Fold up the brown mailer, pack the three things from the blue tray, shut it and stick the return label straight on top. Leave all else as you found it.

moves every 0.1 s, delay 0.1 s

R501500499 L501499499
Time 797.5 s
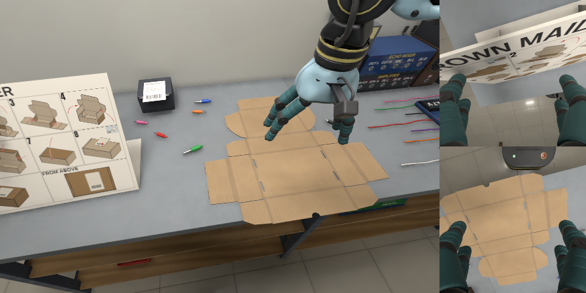C549 R540570320500600500400500506112t519434631i519566631m481566631r481434631e597508270 L364568323500600500600500494112t519566631i519434631m481434631r481566631e383520249 E504550

B500497501
B500489505
B501478510
B501466514
B502456518
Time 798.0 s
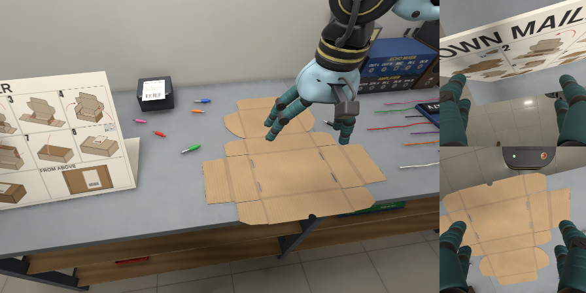C549 R541570320501600500400501506112t519434631i519566631m481566631r481434631e598508269 L364569323501600500600499494112t519566631i519434631m481434631r481566631e383519250 E504550

B502448521
B502442524
B503438526
B503435528
B503434528
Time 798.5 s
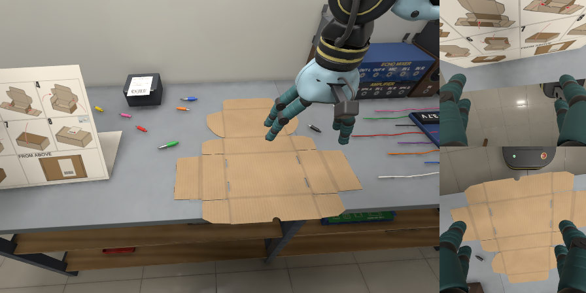C549 R541570321500600500400500506112t519434631i519566631m481566631r481434631e598508270 L364568323500600500600500494112t519566631i519434631m481434631r481566631e383519250 E504550

B503435527
B503438525
B502444523
B502451521
B502460517
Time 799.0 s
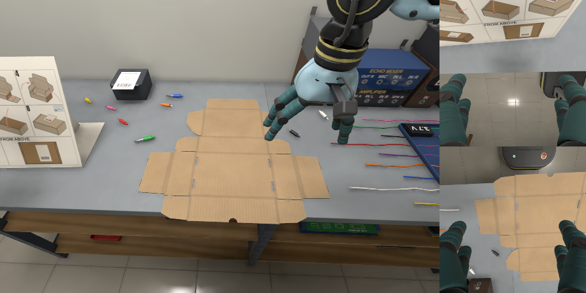C549 R540570321500600500400500506112t519434631i519566631m481566631r481434631e596508270 L363568323500600500600500494112t519566631i519434631m481434631r481566631e382520250 E504550

B501469513
R498499499 B500480508
B500491504
hold
hold
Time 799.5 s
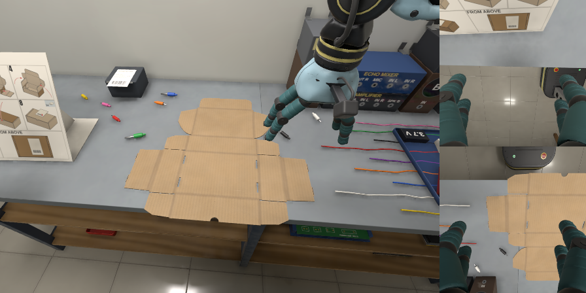C549 R540570320500600500400500506112t519434631i519566631m481566631r481434631e597508270 L363568323500600500600500494112t519566631i519434631m481434631r481566631e382520249 E504550

hold
hold
hold
hold
hold
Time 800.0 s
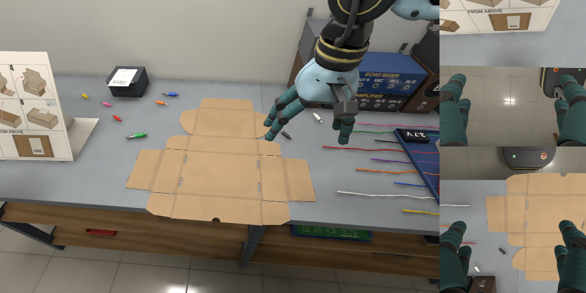C549 R540570320500600500400500506112t519434631i519566631m481566631r481434631e597508270 L364568323500600500600500494112t519566631i519434631m481434631r481566631e383519249 E504550

hold
hold
L501500498500498500500
L501502496501493499500
L500505494501487497500
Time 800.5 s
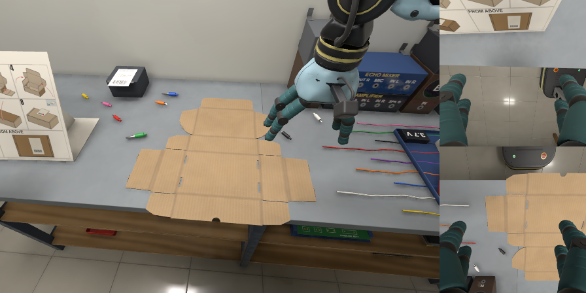C549 R540570320500600500400500506112t519434631i519566631m481566631r481434631e597508270 L363569323501600500600499497112t519566631i519434631m481434631r481566631e383520249 E504550

L500509493501481496500e494510494
L500513492500476494500e493513493
L503516492500470493500e491516492
L506519493499465491500e491519491
L510522494498461490500e490522492
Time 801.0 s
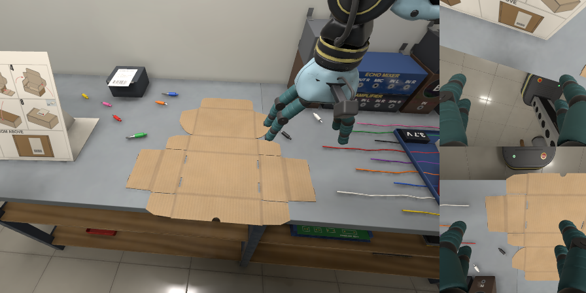C549 R540570320500600500400500506112t519434631i519566631m481566631r481434631e597508270 L364575320510599503593490536112t519566631i519434631m481434631r481566631e380526245 E504550

L514525496497458488500e490525493
L520527500495456487500e491527494
L527528504492454485500e491532500
L534527508489453484500e492534504
L541525512487453484500e494533506
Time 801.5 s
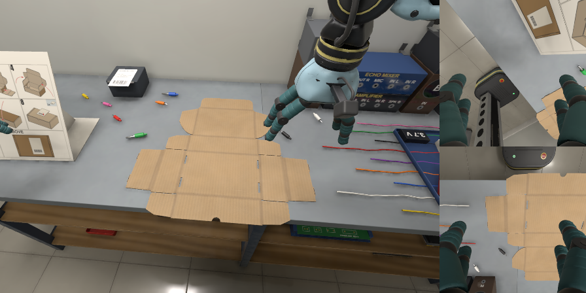C549 R540570321500600500400500506112t519434631i519566631m481566631r481434631e598508270 L374587322527596507545481587112t519566631i519434631m481434631r481566631e376538243 E504550

L548521515484454484500e496531510
L554517517482455484500e497530516
L559512519480457485500
L563506520479459487500
Re500500501 L566501519477461490500e504520528
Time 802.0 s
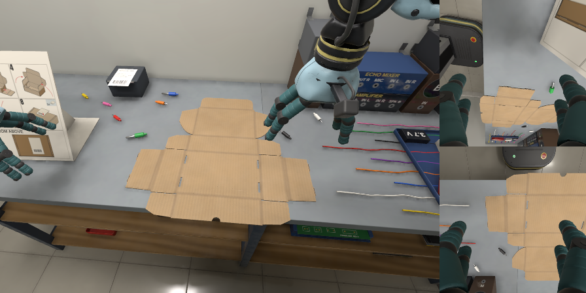C549 R540570320500600500400500506112t519434631i519566631m481566631r481434631e597508270 L398595330545589506476506597112t519566631i519434631m481434631r481566631e375550250 E504550

L567496517477463492500e506515530
L566491515477465494500e508509532
Re500499501 L564489511477467496500e509504531
L559487508479469498500e510500530
L554486505480471501500e510496529
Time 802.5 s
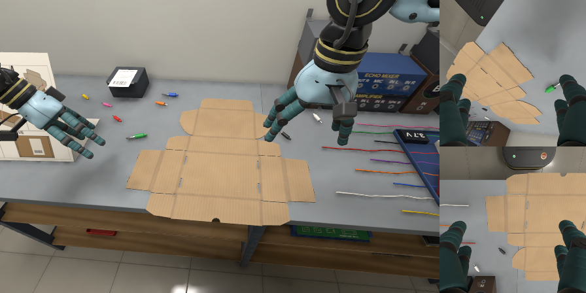C549 R540571320500600500400500506112t519434631i519566631m481566631r481434631e597508270 L427592337550587500433539563112t519566631i519434631m481434631r481566631e378555263 E504550

L549486502482473502500e510493526
Re500502501 L543486499484475503500e511491523
Re500502501 L537487498487478504500e510489520
L531489497489481504500e510488517
L525490497491483504500
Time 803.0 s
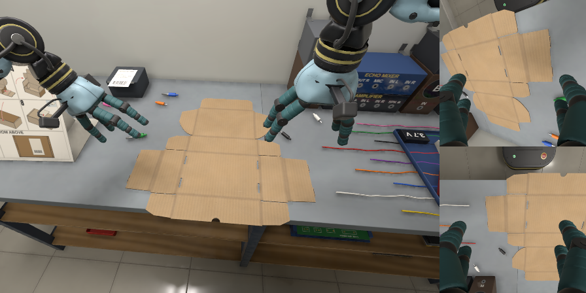C549 R540570320500600500400500506112t519434631i519566631m481566631r481434631e597508270 L445587337546589497414545523112t519566631i519434631m481434631r481566631e382551273 E504550

L520492497493486504500
L514494497495490503500
L509497497497493502500
L504498498
hold
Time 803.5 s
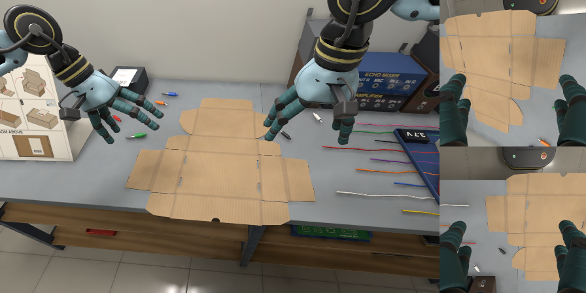C549 R540570320500600500400500506112t519434631i519566631m481566631r481434631e597508270 L451584336542591497409542506112t519566631i519434631m481434631r481566631e384549276 E504550

L501499499
hold
hold
hold
hold
hold
L501499498
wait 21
R503502500500500502500t500508500i500492500m500492500r500508500 Lt500492500i500508500m500508500r500492500
R506505502500500504500t500512500i500488500m500488500r500512500 Lt500488500i500512500m500512500r500488500
R508507503501500506500t500511500 Lt500488500i500512500m500512500r500488500
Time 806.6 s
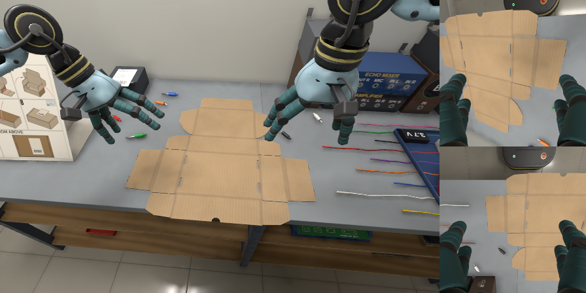C549 R541570321499600500400499506108t519438632i519562632m481562632r481438632e599509270 L451584336542591497410542506109t519562631i519437631m481437631r481563631e384549276 E504550

R509507503501500507500t500511499i500489499m500489499r500511499 Lt500489500i500511500m500511500r500489500
R508506503501500507500t500511500i500489500m500489500r500511500 Lt500489500i500511500m500511500r500489500
R508506503501500506500t500511495i500489497m500489497r500511497 L500499498t500489495i500511497m500511497r500489497
R508507503500500506500t500513488i500488490m500488490r500512490 Lt500489489i500511492m500511492r500489492
R508507504500500506500t500517482i500486485m500486485r500514485 Lt500483482i500513486m500513486r500487486
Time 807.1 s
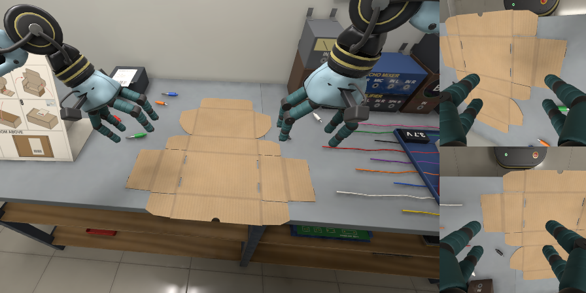C549 R544574323489599501401489506073t519457629i519545630m481545630r481455630e605514268 L451584336542591497409542506073t519543629i519455630m481455630r481545630e384549276 E504550

R508507504501500506500t500514484i500485483m500485483r500515483 Lt500486484i500516483m500516483r500484483
R508507503501500506500t500509490i500487487m500487487r500513487 Lt500490489i500513486m500513486r500487486
R507507503501500507500t500502499i500494497m500494497r500506497 Lt500496496i500506493m500506493r500494493
R508506503501500507500t500501499i500497497m500497497r500503497 Lt500498499i500503496m500503496r500497496
R508506504501500506500t500504498i500495498m500495498r500505498 Li500502499m500501499r500499499
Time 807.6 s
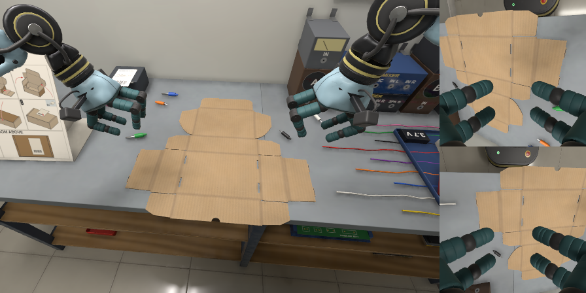C549 R547577325479598501402479506039t519472612i519528614m481528614r481472614e610519266 L451584336542591497410542506039t519527611i519472613m481472613r481528613e384549276 E504550

R508506503500500506500t500510494i500487493m500487493r500513493 Lt500496498i500506498m500506498r500494498
R507507503500500506500t500501500i500498499m500498499r500502499 Lt500499499i500502499m500502499r500498499
R507507503501501506500t500497501i500503499m500503499r500497499 Lt500497498i500505498m500506498r500494498
R507507504501500506500 Lt500502500i500498499m500499499r500501499
R508506503501500506500i500504500m500504500r500496500 Lt500502501
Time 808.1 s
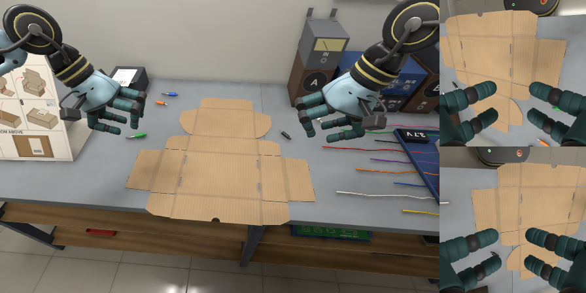C549 R550580326471596502405471506030t519476610i519522611m481522611r481478611e613523265 L451584336542591497410542506033t519524610i519475611m481475611r481525611e384549276 E504550

R508506503501500507500e508515498 Lm500497500r500503500
R507507503501500507500e509516498 Le502497500
R507507504500500506500e508515498
R507507503500500506500
R505504502
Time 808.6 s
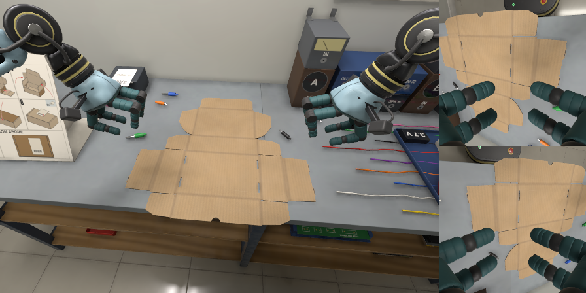C549 R553583329460592502408460506036t519474611i519526611m481526611r481474611e617530263 L451584336542591497409542506036t519526611i519474611m481474611r481526611e384548276 E504550

hold
hold
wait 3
R500499498
hold
hold
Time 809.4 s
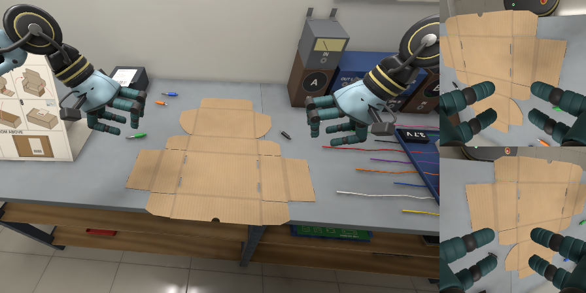C549 R554584329458591502410458506036t519474611i519526611m481526611r481474611e618531263 L451584336542591497409542506036t519526611i519474611m481474611r481526611e384548276 E504550

hold
R495513511501504505500 L506513512500497495500
R489527524502507509500 L512526525500494490500
R486537534502510512500 L516537534500492487500
R486539537503510513500 L516539536500491487500
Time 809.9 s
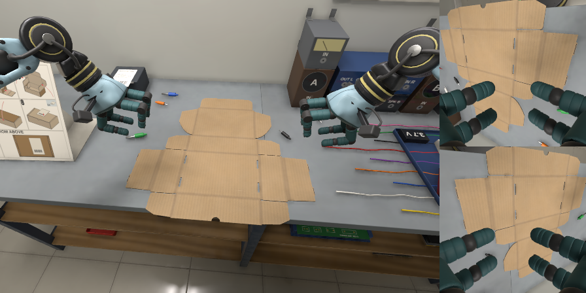C549 R550591336451587506414450511036t519474611i519526611m481526611r481474611e616534268 L455591343550586499414550501036t519526611i519474611m481474611r481526611e386551279 E504550

R488539536503509512500 L515540535501492488500
R490540534503508510500 L513540533502492490500
R493541533503507508500 L511542532502494492500
R495544532502505506500 L508544532501495495500
R498545532502503503500 L506545531501497497500
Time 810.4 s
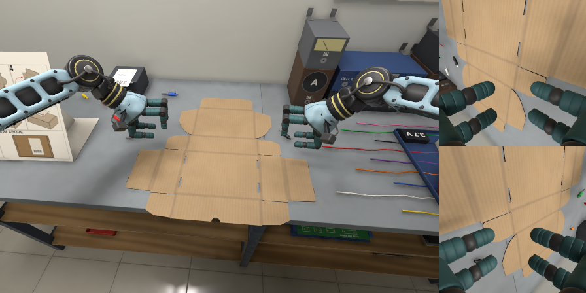C549 R546609352439578514424438519036t519474611i519526611m481526611r481474611e611544278 L460610359562578504422562493036t519526611i519474611m481474611r481526611e393559287 E504550

R500545529 L504544528
R501535519 L503536519
R501525508 L501525509
R501516501 L500517501
R500513499501501500500 L500513498
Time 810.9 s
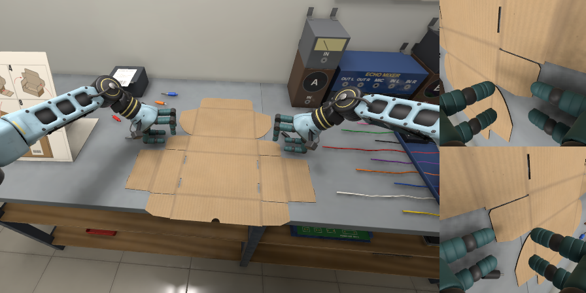C549 R546624360439578515425437519036t519474611i519526611m481526611r481474611e605553284 L461624366563577506423563492036t519526611i519474611m481474611r481526611e400566292 E504550

R500509499 L501509498
L501505499
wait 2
Rt500498501r500498501 Lt500502501r500502501
Lt500503501
R496501500t500497502r500497502 L503501499r500503502
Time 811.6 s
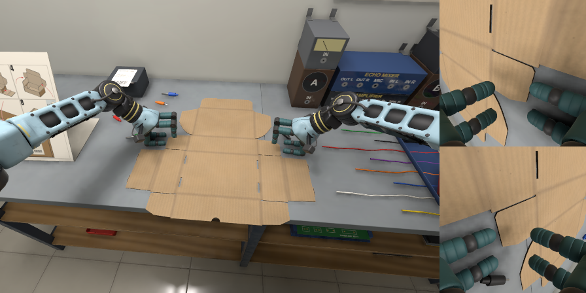C549 R546626360439578516425437519035t519475610i519526611m481526611r481475610e604554285 L462626367563578506423563492035t519525610i519474611m481474611r481525610e401567293 E504550

R493500500 L505500499t500503502
R490500500t500497502r500497502 L507500498t500503502
R490499499r500497502 L507499498r500503502
R492498499t500497501 L505498498
R494496498t500498501 L507497498t500502501
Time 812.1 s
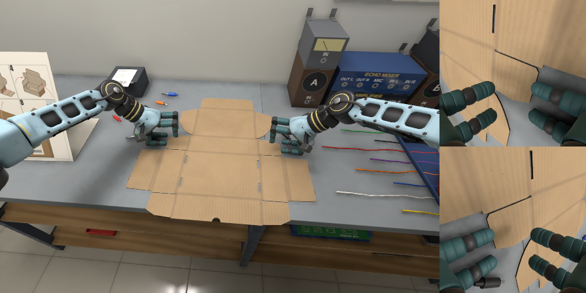C549 R544626360440578515424438519037t519473611i519526611m481526611r481473611e603553286 L463626367562578506422562493037t519527611i519474611m481474611r481527611e401566293 E504550

R503495496 L514496495
R511494494r500500499 L522494493r500499499
R510491494t500501499r500501499 L522491493t500500499
R502487496t500501498 L516487495t500499498
R494484498t500502497 L512483497t500498498
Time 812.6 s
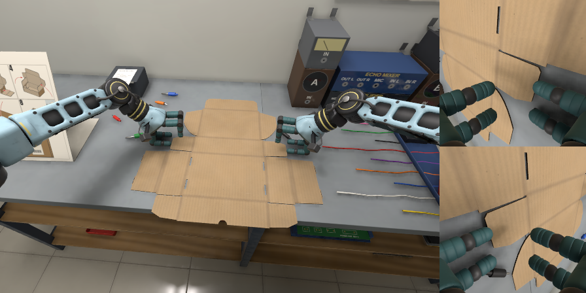C549 R548623359439578515424438519039t519471613i519526611m481526611r481473611e606552283 L467623365562578506422562493039t519529613i519474611m481474611r481527611e401565293 E504550

R488481500 L512481498t500498497e503491505
R484480500t500502498 L516480498
R481480500e494487504 L520480498t500499499
R477481501t500499501 L523481498
R474483501t500498502 L527482497t500502502
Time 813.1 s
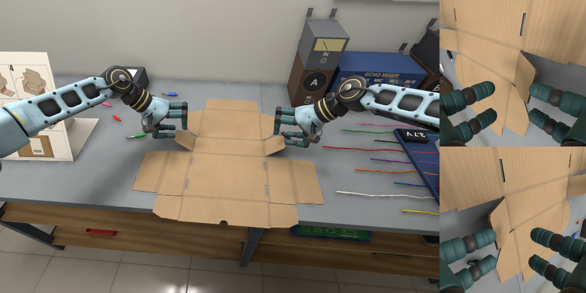C549 R543613359439578515424437519034t519476608i519526611m481526611r481473611e605546284 L473613365562578506422562493034t519524608i519474611m481474611r481527611e402560295 E504550

R469486502t500497502 L531486497t500503502
R467491502t500497503 L534491497t500503503
R464498502t500496503 L536498497t500504503
R464505502t500496504 L536505497t500504504
R468517502t500495504 L531516497t500505504
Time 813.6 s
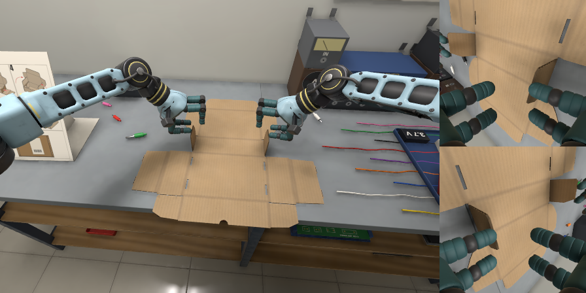C549 R528609361439578515425437520033t518477609i519526611m481526611r481473611e599543289 L488609364563578506423563492034t519523609i519474611m481474611r481527611e408559300 E504550

R475527501t500494504 L524527497t500506504
R483533501 L517532498
R492529499t500498501 L508529498
R508507497t500499500 L492507498
R523482495 L476482500t500501500
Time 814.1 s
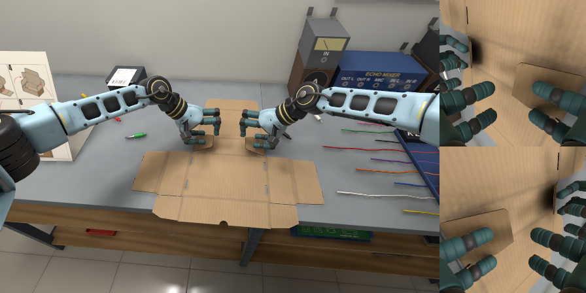C550 R522620360439578515425437520038t518472612i519526611m481526611r481473611e594549292 L494620363563578506423563492038t518528612i519474611m481474611r481527611e412564300 E504550

R537466492 L462466499
R542466489t500500499 L458465497t500500499
R531477492t500501498 L469476496t500499499
R516489495 L484488498t500499499
Rt500501499 Lt500499499
